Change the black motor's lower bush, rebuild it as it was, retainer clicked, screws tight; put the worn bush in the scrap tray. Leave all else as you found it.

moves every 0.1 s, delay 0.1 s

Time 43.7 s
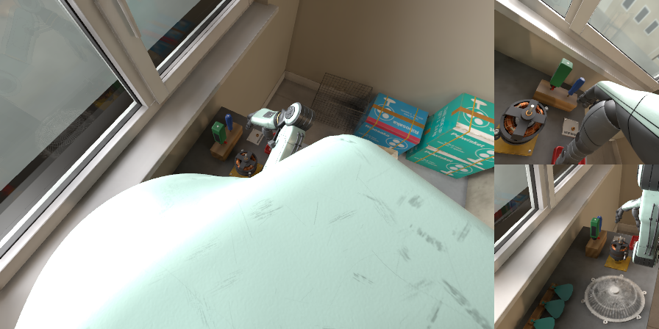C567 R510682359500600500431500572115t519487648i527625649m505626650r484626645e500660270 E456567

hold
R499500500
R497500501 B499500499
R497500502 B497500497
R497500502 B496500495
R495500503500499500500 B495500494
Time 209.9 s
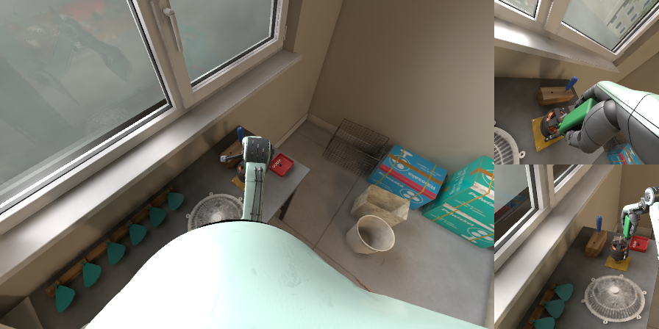C556 R498669368500600501500499600035t519529648i530584650m508584650r486552568e497664270 E492556

hold
hold
R500506500
hold
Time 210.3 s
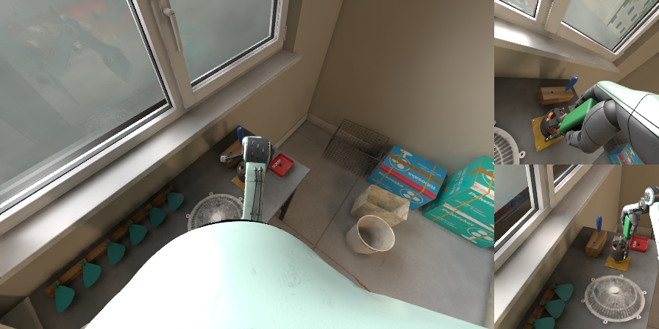C556 R498669368500600501500499600035t519529648i530584650m508584650r486552568e497664270 E492556

R500507499
hold
R500506500
hold
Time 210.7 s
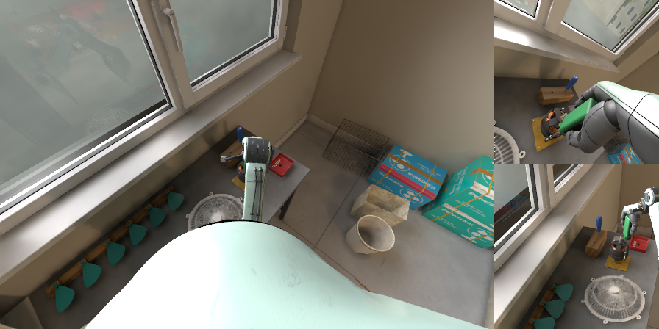C556 R498669368500600501500499600035t519529648i530584650m508584650r486552568e497664269 E492556

hold
hold
hold
hold
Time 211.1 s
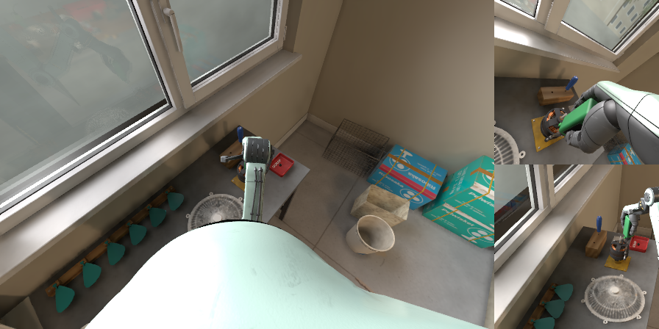C556 R498670368500600501500499600035t519529648i530584650m508584650r486552568e497664269 E492556

R500506500
hold
hold
hold
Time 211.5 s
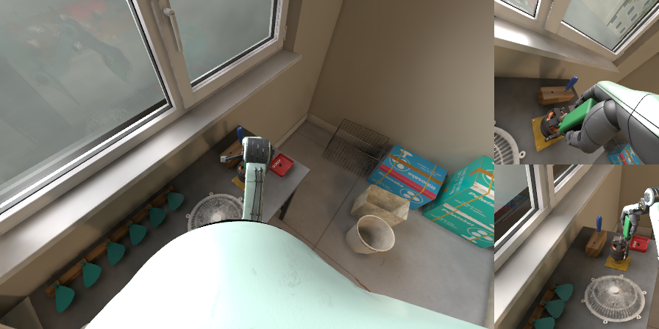C556 R498670368500600501500499600035t519529648i530584650m508584650r486552568e497664269 E492556

Rt503537486
hold
R500506499
hold
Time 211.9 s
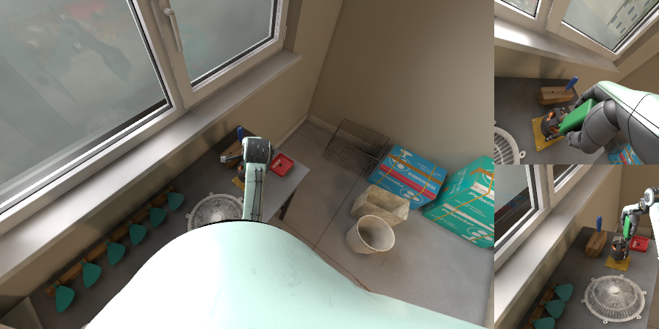C556 R498670368500600501500499600035t516528648i530581650m508584650r486552568e497664269 E492556

Ri498484495m499481493
Rt511539487i498486496r500499500
hold
R504506501t513540487
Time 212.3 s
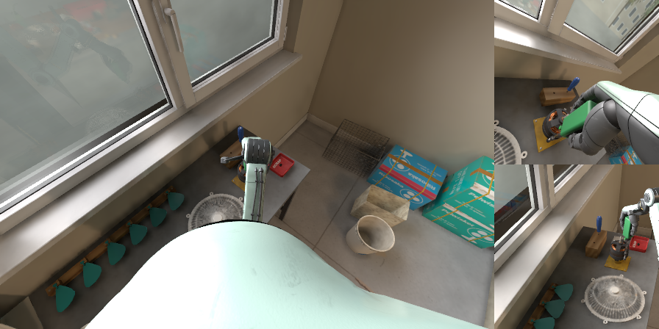C556 R498670368499600501498499600035t512527648i531579649m510584649r486553567e497664269 E492556

hold
Rt514540486
hold
hold
R503502500499497499500t515541486i497486496
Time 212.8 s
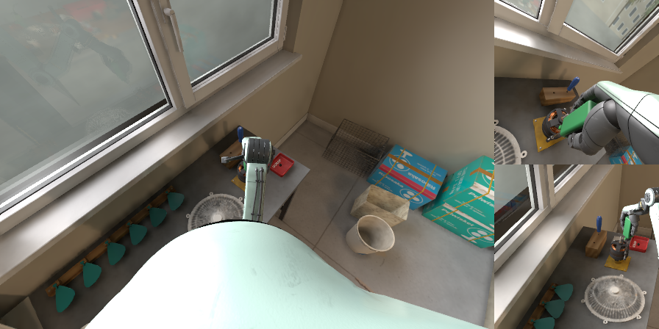C556 R498670368499600501498499600035t513527648i531579649m510583649r486552567e497664269 E492556

R502498500499491499500
R502497501500491499500t515541485
R502495501500493499500
R501491500500496499500
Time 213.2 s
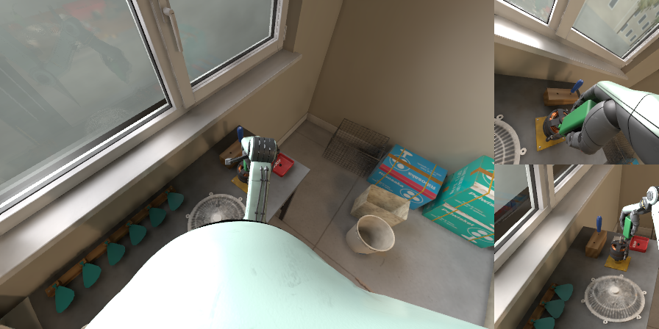C556 R498670368500600500485500599035t518528648i531581650m509583649r486552567e498664270 E492556

R501487500500500500500i497482494
R500484500500503500500t504538487i498481494
R500481499500505500500
R500481499
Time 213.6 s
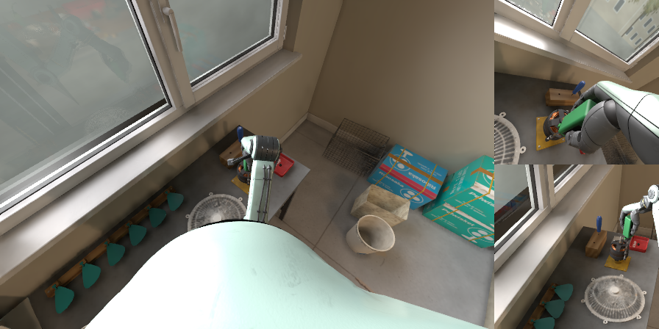C556 R498668367500600500484500599035t519528648i531582650m509583650r486552567e499663271 E492556

R500494497
hold
hold
hold
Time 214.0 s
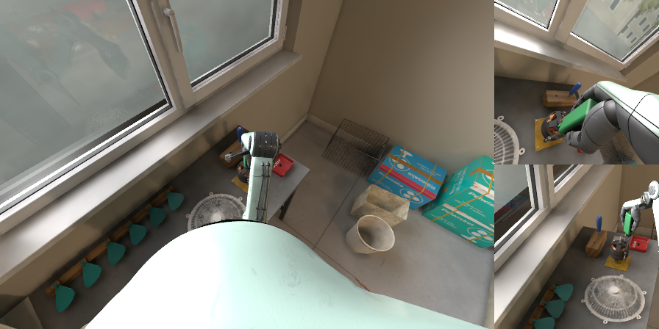C556 R498664368500600500486500599035t519528648i531582650m509583650r486552567e499663274 E492556

hold
hold
hold
R505490507500502500500
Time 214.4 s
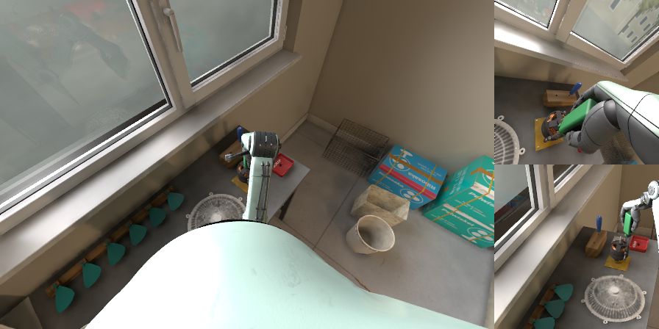C556 R498664368500600500486500599035t519528648i531582650m509583650r486552567e499663274 E492556

R511481515500504500500
R517483525500507500500
R520493534500510500500
R509498540500513499500
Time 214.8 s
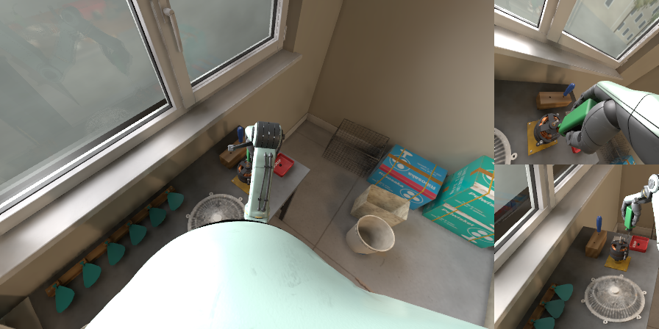C556 R504659376499600500495500600035t519528648i531582650m509583650r486552567e501659285 E492556

R494500541500513499500
R480504536501512499500
R474508529501510500500
R480513518501506500500
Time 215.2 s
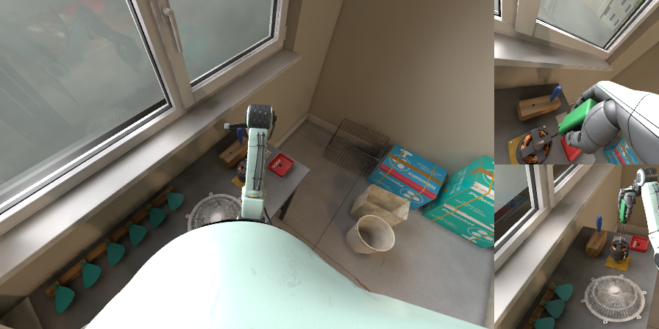C556 R500661392500600499513501599035t519528648i531582650m509583650r486552567e497654294 E492556

R490515508502503499500
R496510502
R499503500
R500499500500500500500
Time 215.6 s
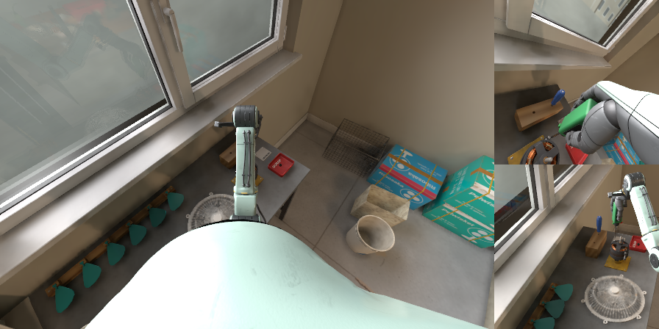C556 R496666397500600500518500598035t519528648i531582650m509583650r486552567e495655293 E492556

hold
hold
R500499499
hold
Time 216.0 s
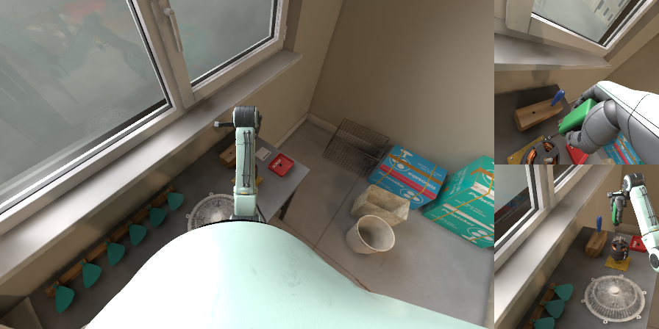C556 R496666397500600500518500598035t519528648i531582650m509583650r486552567e495655293 E492556

hold
R498500500
R497502500
R498504500
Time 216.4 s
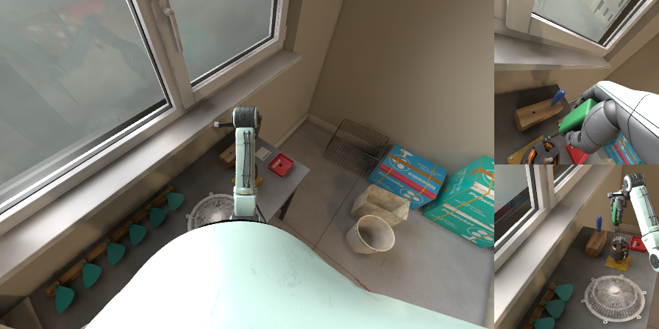C556 R496666397500600500518500598035t519528648i531582650m509583650r486552567e495655293 E492556

R500505500
R500505500
R500504500
R500502500
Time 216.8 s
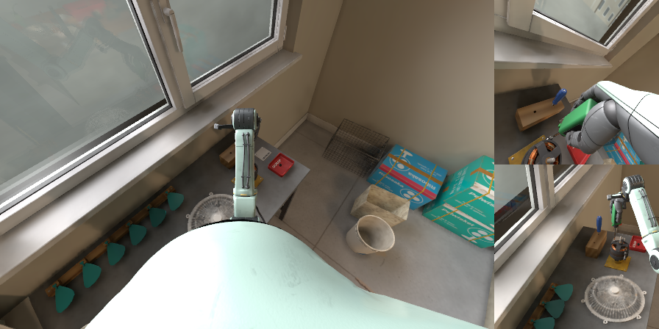C556 R496669397500600500518500598035t519528648i531582650m509583650r486552567e495655292 E492556

hold
R500500499
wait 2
R500502500
R500504500
R500505499
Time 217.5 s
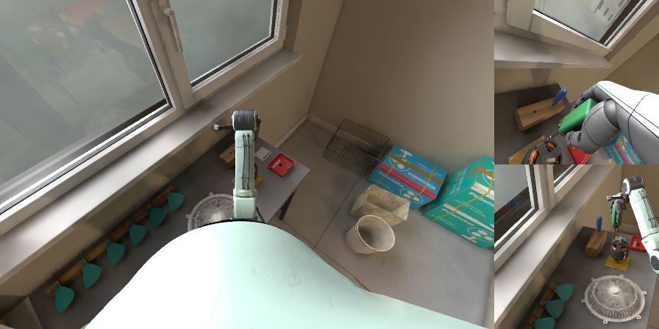C556 R496669397500600500518500598035t519528648i531582650m509583650r486552567e495655292 E492556

hold
R500506500
R500506500
hold
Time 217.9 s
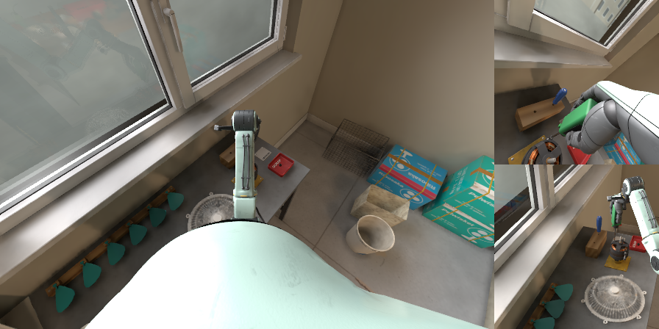C556 R496669397500600500518499598035t518528648i531582650m509583650r486552567e495656292 E492556

hold
R500507500
hold
hold
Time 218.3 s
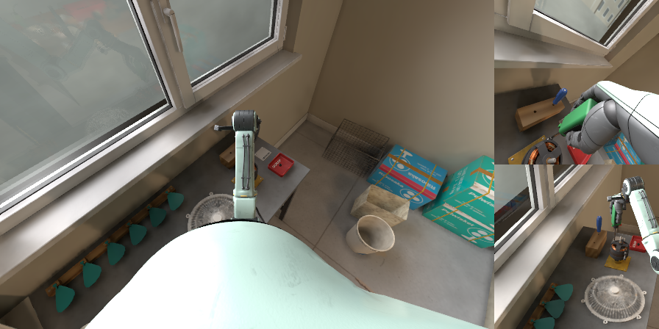C556 R496670397500600501518499598035t518528648i531582650m509583650r486552567e495656292 E492556

hold
hold
R500507500
hold
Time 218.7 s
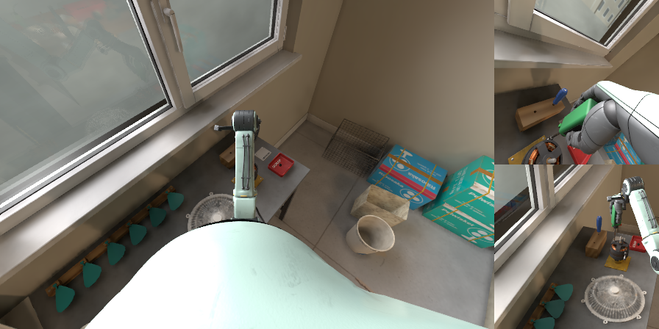C556 R496670397500600501517499598035t518528648i531582650m509583650r486552567e495656292 E492556

hold
hold
R501507499
hold
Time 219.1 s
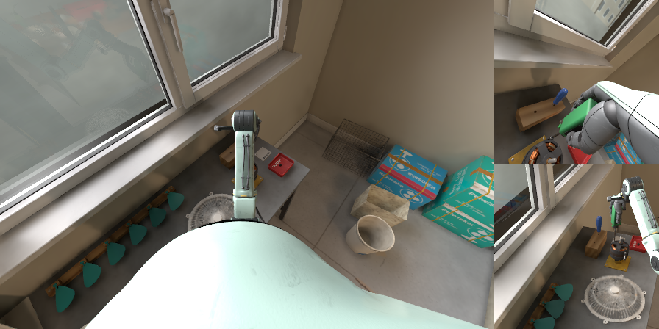C556 R495670397500600501517499599035t516528648i531582650m509584650r486552567e495656292 E492556

Rt508538487
Rt512538487m498479493
hold
Rt514538487
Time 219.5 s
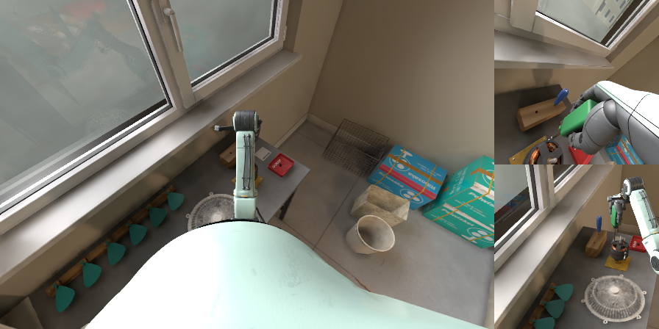C556 R495670397499600501516500599035t513528648i532580649m510585650r486552567e495656292 E492556

R502504500499499499500
R502500500499494499500t515539487
R502498500500491499500
R501496500500491500500
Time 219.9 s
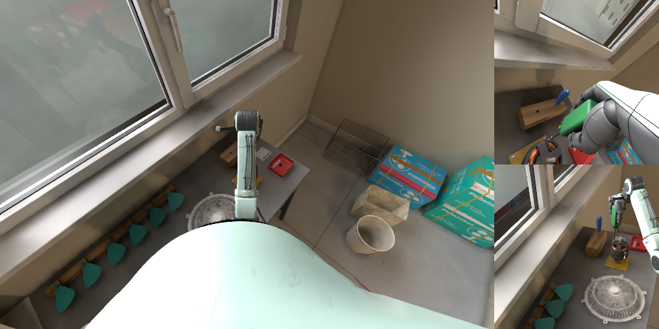C556 R496670397500600500508500600035t516528648i532581650m510584650r486552567e496656292 E492556

R500493499500494500500
R500490499
R500486500500502500500
R500482500500504500500t505538486
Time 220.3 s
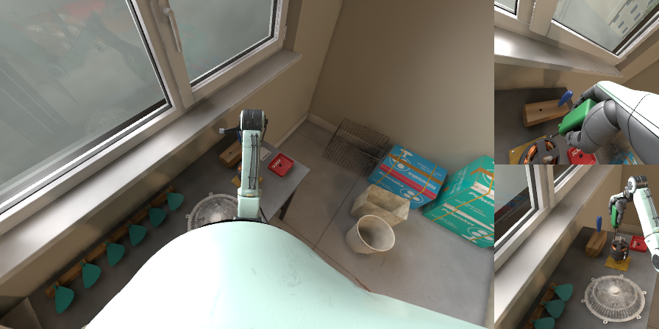C556 R496669396500600499500501600035t519528649i531582650m509584650r486552567e497655292 E492556

R500481499501504500500
R500481499
hold
hold
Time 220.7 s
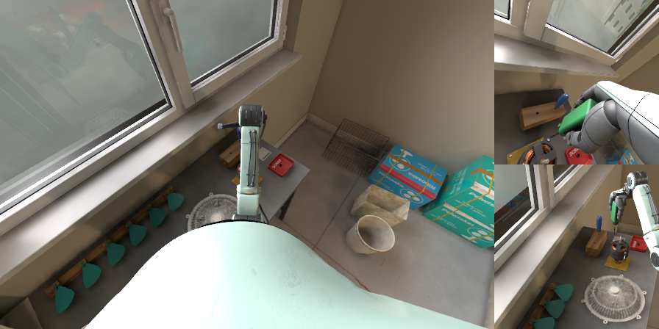C556 R496664397500600501504499600035t518528648i531582650m509584650r486552567e497654295 E492556

hold
R500501500
hold
hold
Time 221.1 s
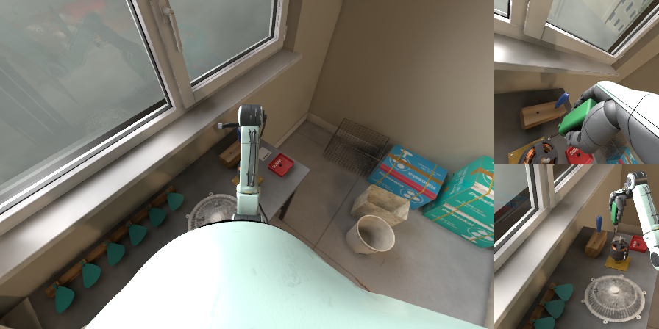C556 R496665397500600500504500600035t518528648i531582650m509584650r486552567e497654294 E492556

hold
R500499499
hold
Rt504538487
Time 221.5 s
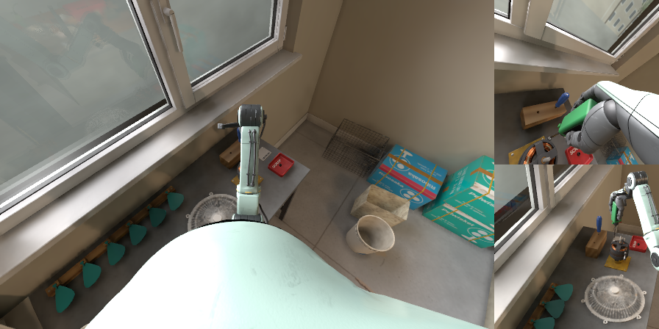C556 R496664396500600500504500600035t518528648i531582650m509584650r486552567e497654294 E492556

hold
hold
R494501505500506500500
R487503511500512500500
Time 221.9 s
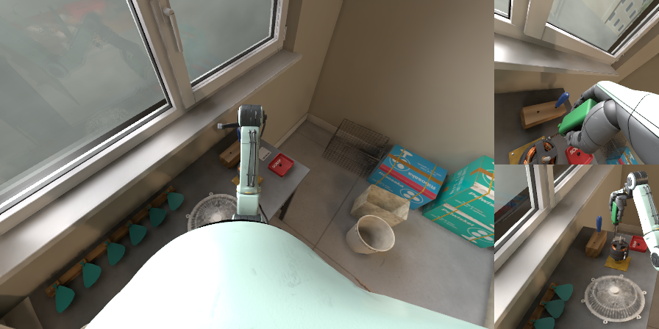C556 R495665397500600500505500600035t518528648i531582650m509584650r486552567e496654295 E492556

R482503515500515500500
R480503517500517499500
R480504517500518499500
R480505517500518500500
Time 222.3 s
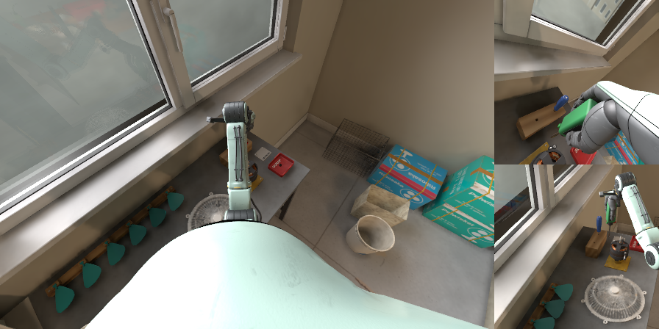C556 R488667403500600499529501596035t518528648i531582650m509584650r486552567e489651299 E492556

R480504517500518500500
R481504517500518499500
R480507517500518499500
R481510516501517499500
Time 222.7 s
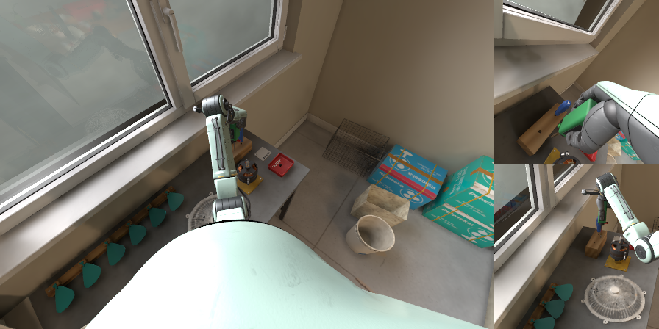C556 R479670411500600498555501584035t518528648i531582650m509584650r486552567e481644307 E492556

R486515511501512499500
R492518506500507500500
R497511502
R500503500
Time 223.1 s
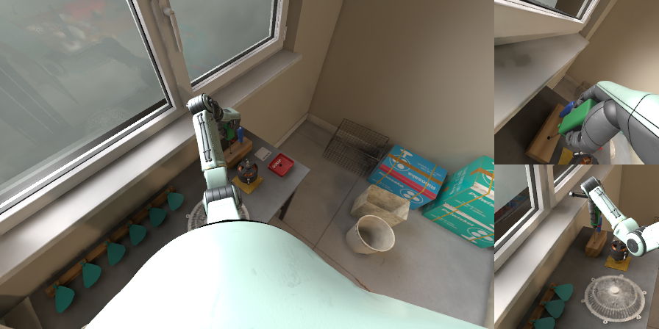C556 R474677415501600498568501574035t518528648i531582650m509584650r486552567e478641310 E492556

R501499499501500500500
hold
hold
hold
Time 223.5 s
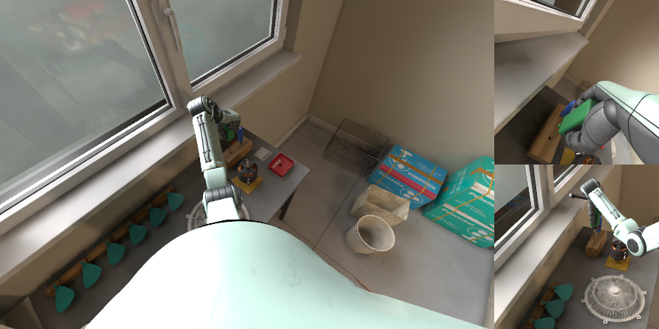C556 R474677415501600499568500574035t518528648i531582650m509584650r486552567e478642310 E492556

hold
hold
R500498501
hold
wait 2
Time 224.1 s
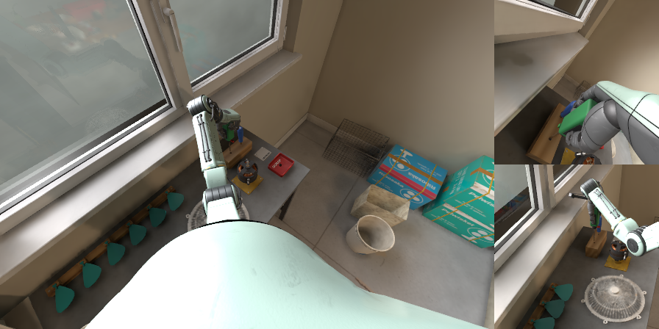C556 R474677416501600499568500574035t518528648i531582650m509584650r486552567e478641310 E492556

R501501500
R502503500
R501505500
R500506500
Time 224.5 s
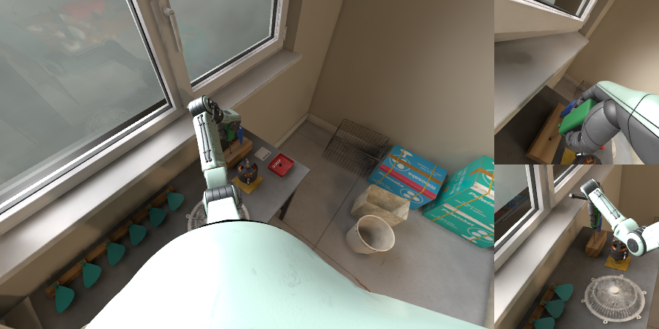C556 R474679416501600499568500574035t518528648i531582650m509584650r486552567e478642310 E492556

R500507500
R500508500
R500512499
R500517499
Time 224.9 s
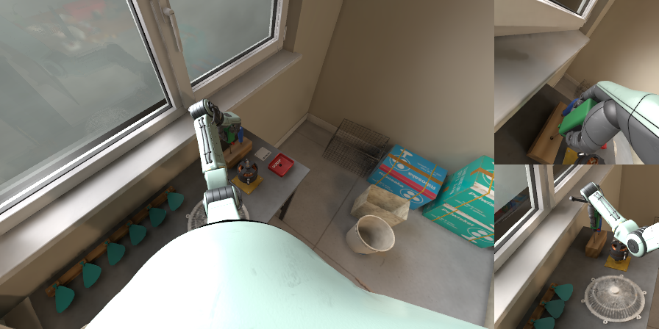C556 R474683416501600499568501574035t518528648i531582650m509584650r486552567e478642309 E492556

R500521500
R500522500
R500520500
R500516500
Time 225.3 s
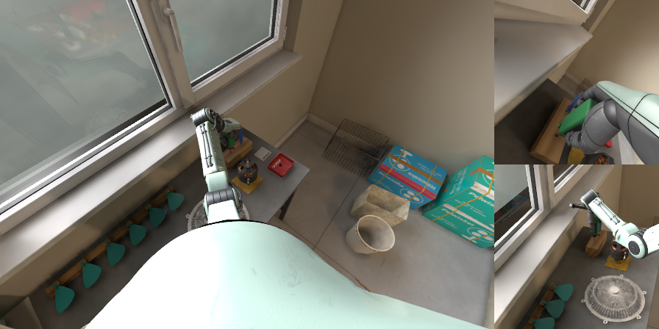C556 R474693416501600499568501574035t518528648i531582650m509584650r486552567e478643308 E492556

R500509499
hold
hold
R500500500t502529492i498486496m499485495
Rt501510498i499495499m499495498
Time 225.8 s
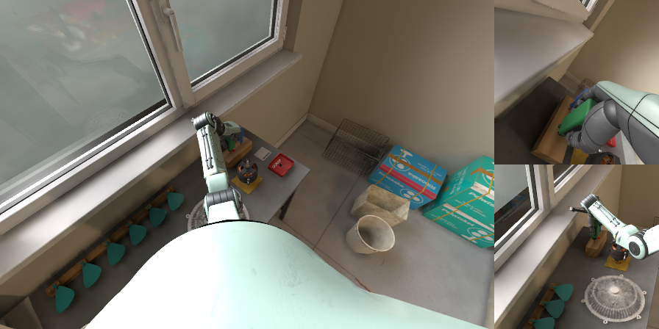C556 R474696416501600499568500574035t518528648i531582650m509584650r486552567e478643308 E492556

Rt501500500i500501500m500501500
Rt501500500
Rt501500500i500501500m500501500
Rt500500499i500501500
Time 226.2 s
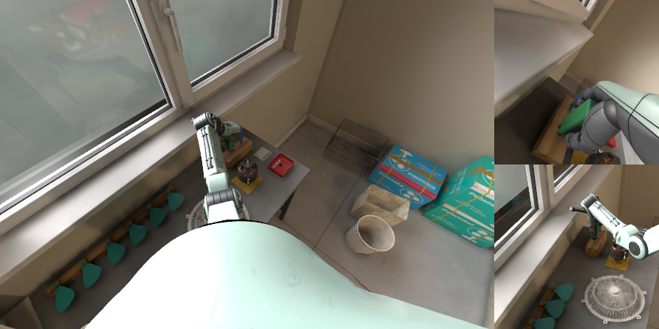C556 R474696416501600499568500574041t518525648i531585650m509586650r486552567e478643308 E492556

Rt500498500i500503500m500503500
Rt501494500i500506500m500506500r500499503
Rt501493500i500507500m500508500r500499506
Rt501496500m499504500r500499506
Rt501499500m499501499r500499507
Rt501501500r500499506
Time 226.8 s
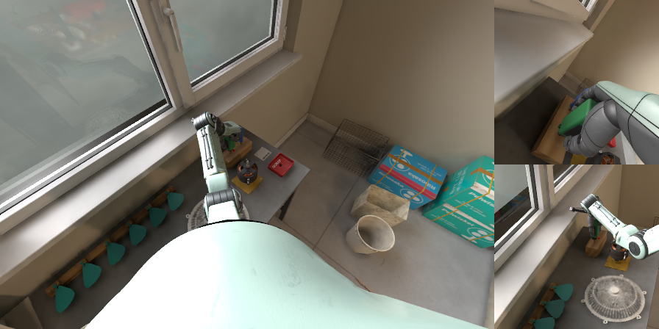C556 R474696416501600499568500574054t519519648i531592650m508593650r486550573e478643308 E492556

R500497500r500498505
R500484500
R500469500
R500459500
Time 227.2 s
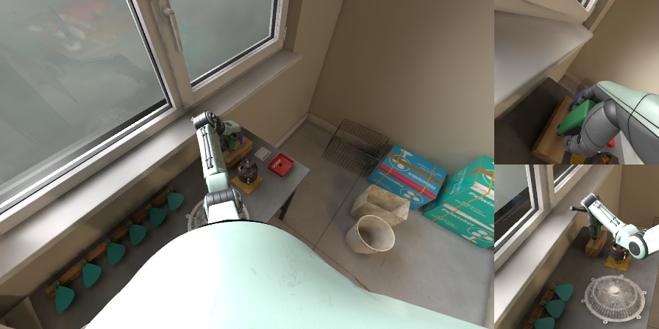C556 R474691416501600499568500574053t519520648i531592650m508592650r486548579e478643308 E492556

R500456500
R500462500
R500473500
R500487500m500499500
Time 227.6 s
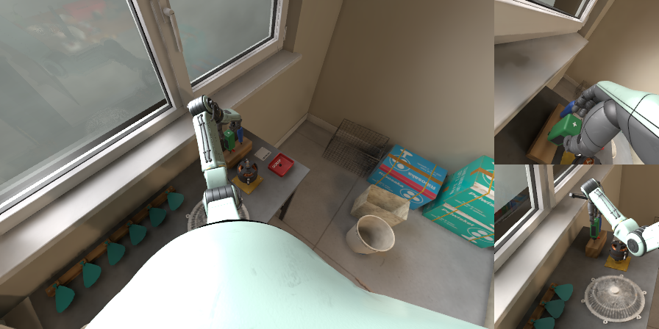C556 R474674416500600500568500574053t520520648i531592650m508592649r486548579e477641311 E492556

R500496501
R500499501
hold
R501500498500499500500t500498500i500502499m500502500
